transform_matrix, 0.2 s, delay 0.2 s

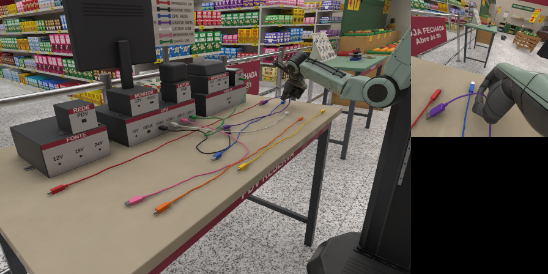R -176 -568 30, -6 -41 -91, -100 9 3, 0, tips 24 45 128, 25 61 131, 8 54 75, -14 52 67. Base. Camera 1057 -16 365, -70 -61 -37, -65 76 -3
matrix: -0.070 -0.996 -0.063 -0.176 -0.909 0.090 -0.407 -0.568 0.410 0.028 -0.912 0.030; gripper: 0.000; thumb: 0.024 0.045 0.128; index: 0.025 0.061 0.131; middle: 0.008 0.054 0.075; ring: -0.014 0.052 0.067
base: 0.000 0.000 0.000

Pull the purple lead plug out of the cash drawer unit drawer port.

matrix: -0.072 -0.996 -0.057 -0.179 -0.909 0.089 -0.407 -0.568 0.410 0.023 -0.912 0.029; thumb: 0.023 0.054 0.124; index: 0.028 0.051 0.125
base: -0.068 0.000 0.006
